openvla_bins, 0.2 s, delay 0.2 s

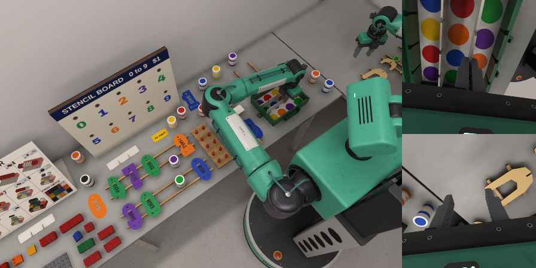R 760 -377 1342, 7 45 89, 99 -10 -2, 52. L 394 -168 1336, 9 42 90, 57 72 -40, 2. Base. Camera 1221, -7 -44 -89

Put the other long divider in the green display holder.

128 128 128 128 128 128 120 129 131 135 128 128 128 0 128 128 128
